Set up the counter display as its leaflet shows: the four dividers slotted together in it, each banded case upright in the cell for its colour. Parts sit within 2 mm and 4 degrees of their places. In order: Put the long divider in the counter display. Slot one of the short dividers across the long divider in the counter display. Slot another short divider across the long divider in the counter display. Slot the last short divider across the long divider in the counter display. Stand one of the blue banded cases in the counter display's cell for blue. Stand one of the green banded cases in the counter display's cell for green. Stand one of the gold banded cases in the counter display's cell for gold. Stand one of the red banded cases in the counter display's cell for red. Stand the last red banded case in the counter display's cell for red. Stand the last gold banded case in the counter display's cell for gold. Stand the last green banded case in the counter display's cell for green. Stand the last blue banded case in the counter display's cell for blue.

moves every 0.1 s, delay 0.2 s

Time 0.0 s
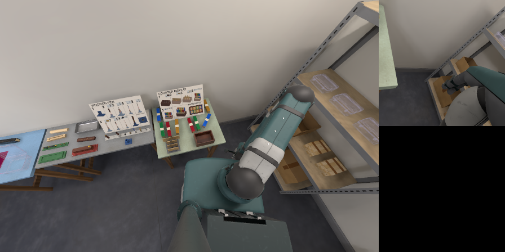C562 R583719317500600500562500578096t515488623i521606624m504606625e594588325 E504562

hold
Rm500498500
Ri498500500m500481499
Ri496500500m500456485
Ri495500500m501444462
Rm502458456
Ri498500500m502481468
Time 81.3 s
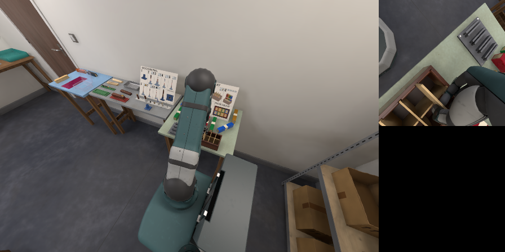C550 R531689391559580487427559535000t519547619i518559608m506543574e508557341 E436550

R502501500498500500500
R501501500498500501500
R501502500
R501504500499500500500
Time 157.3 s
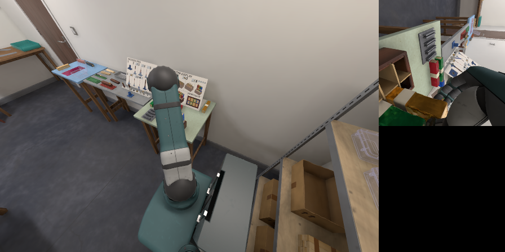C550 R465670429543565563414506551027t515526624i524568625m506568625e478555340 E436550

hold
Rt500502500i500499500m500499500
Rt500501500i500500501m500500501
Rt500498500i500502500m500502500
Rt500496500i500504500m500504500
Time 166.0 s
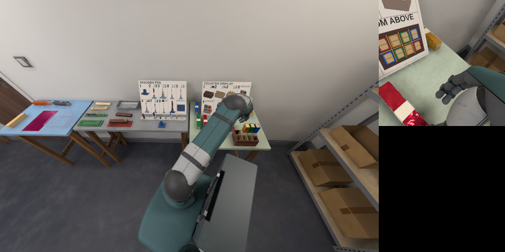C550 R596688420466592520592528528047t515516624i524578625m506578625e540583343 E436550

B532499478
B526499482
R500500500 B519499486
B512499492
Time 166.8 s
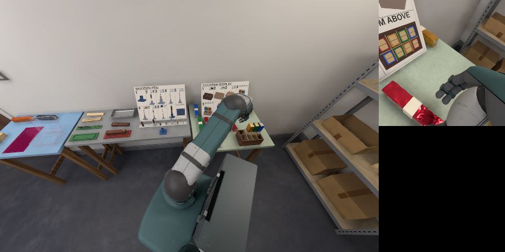C550 R596688421466592520592528528047t515516624i524578625m506578625e541583342 E436550

hold
hold
hold
hold
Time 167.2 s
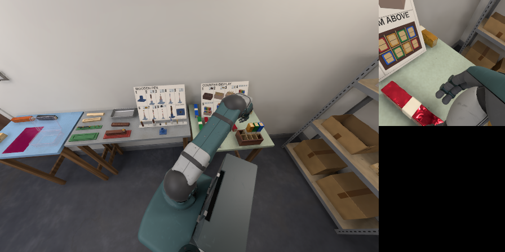C550 R595688421466592520592528528047t515516624i524578625m506578625e541583342 E436550

hold
R500507499 B500500500
R501514497
R501516497
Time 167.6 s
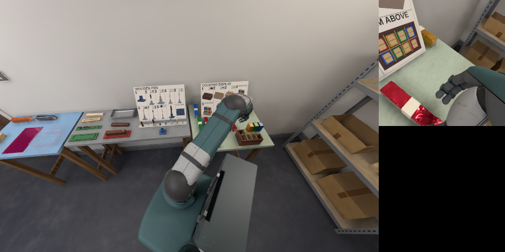C550 R595688421466592520592528528047t515516624i524578625m506578625e541583343 E436550

R500512498
R500507499
hold
hold
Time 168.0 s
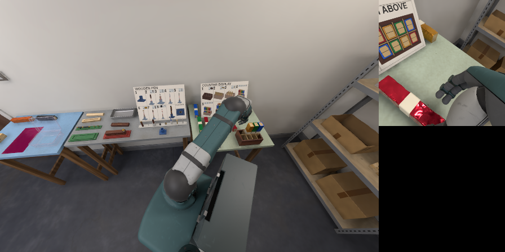C550 R596694420466592520592528528047t515516624i524578625m506578625e542586343 E436550

hold
R497509500498501503500
R495518500496502505500
R496523500496501504500
R499522498
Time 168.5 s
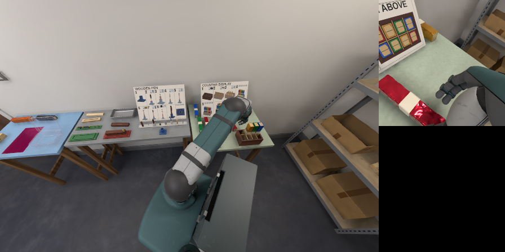C550 R595696420465592520592530527047t515516624i524578625m506578625e542587344 E436550

R500520497
R500516497
R500509499
R500503499
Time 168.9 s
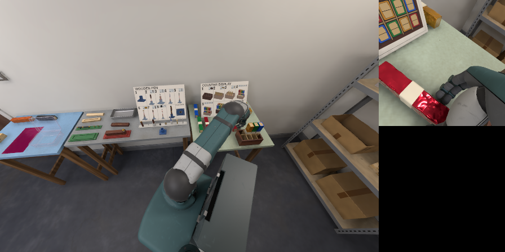C550 R594705419461591516591534525047t515516624i524578625m506578625e544595346 E436550

hold
hold
Rt500507500i500495500m500495500
hold
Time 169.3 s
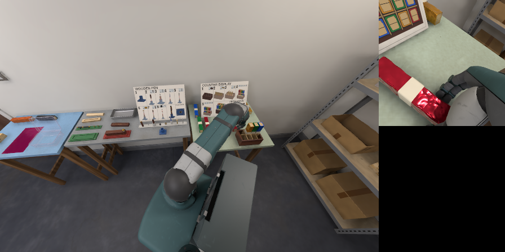C550 R594707418462591517591534525047t515516624i524578625m506578625e544596346 E436550

Ri500495500
Rt500505500i500495500m500495500
Rt500504500i500495500
Rt500504500i500495500m500496500
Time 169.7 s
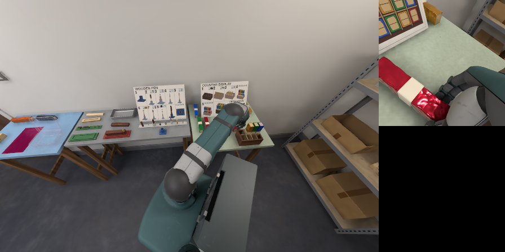C550 R594707418462591517591534525034t515523624i524572625m506572625e544596346 E436550

R500498500t500501500i500499500m500500501
R500490500t501507498i499497499m500498499
R499479500t501514496i499494498m500495498
R498464500t501517495i499492498m500493497
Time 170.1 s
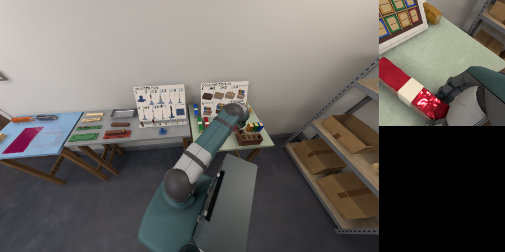C550 R594706418462591517591534525030t515524625i524570626m506570626e544595345 E436550

R493454500500496498500t501514496i499491498
R477454500501487494500i499491498m500492498
R460459500501478490500
R450465500501472487500
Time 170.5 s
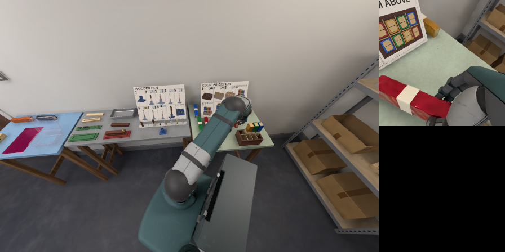C550 R592691418463592516590532529026t516528623i524569625m507569625e541585343 E436550

R448469499501470485500t500513497
R446472499501470485500
R446472500501471485500
R446472500501471484500
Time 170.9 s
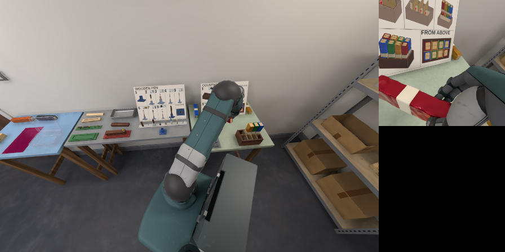C550 R573677417478597506576514563026t515527624i523568625m507569625e530566339 E436550

R446473499501471484500
R446474499501471483500
R446475499502472483500
R447478499503473483500
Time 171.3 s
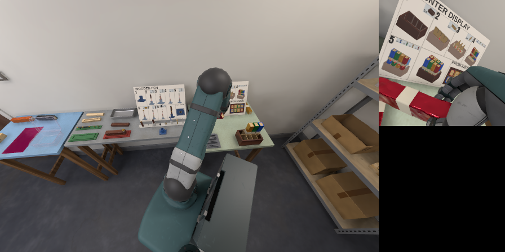C550 R550665416504600503540496591026t515527624i523568625m507569625e514550331 E436550

R447482498503473483500
R448488498503473482500
R449493498503474482500
R450497497504475482500
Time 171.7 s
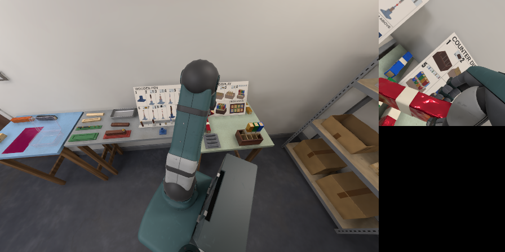C550 R530657415527595513500486599026t515527624i523568625m507569625e503543324 E436550

R450500497505475482500
R450502497506476482500
R450502496506476482500
R451502496507476481500
